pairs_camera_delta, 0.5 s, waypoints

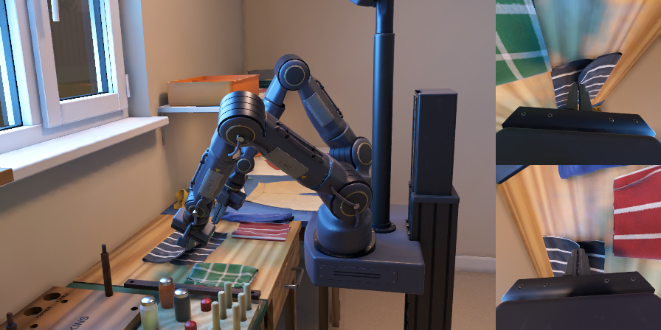R -104 178 1601, -40 86 32, 87 47 -17, 2. L -170 227 1399, -23 63 75, -88 -46 12, 2. Base. Camera 1353, -4 -97 -23

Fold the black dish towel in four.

R: position x=+4 y=+4 z=+0 rotation rx=+0.0 ry=-0.1 rz=+0.4 grip=+3 | L: position x=+3 y=+4 z=+0 rotation rx=-0.5 ry=-0.6 rz=+0.2 grip=+3 | base forward=+0 left=+0 turn_left=+0.0
